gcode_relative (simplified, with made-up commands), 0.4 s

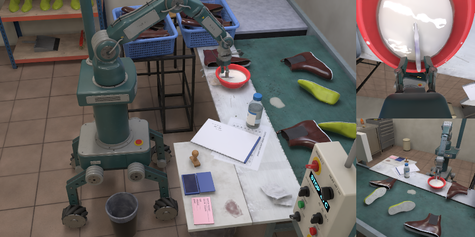R 605 126 738, 8 2 -100, 34 -94 1, 35. Base. Camera 185 -1535 1894, 8 75 -66, 99 -10 0

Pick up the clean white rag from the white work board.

G91 G1 X-4.1 Y-15.8 Z65.2 A-0.5 B0.5 C6.2 S34.6
